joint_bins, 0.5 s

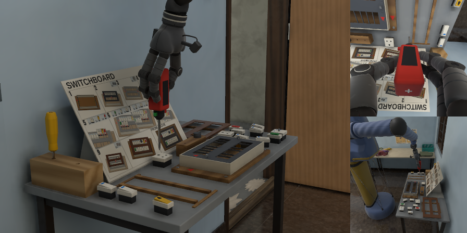R joints 95 27 -111 110 -70 -17 87, 745 -64 243, 26 -1 -97, 8 100 1, 35, tips 0 -29 176, 15 29 178, -15 29 178. Torso joints 814. Camera 137 995 467, 46 -86 -23, -88 -47 -2

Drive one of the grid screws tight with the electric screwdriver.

129 159 119 169 128 111 135 34 128 128 128 128 128 128 128 128 128 127
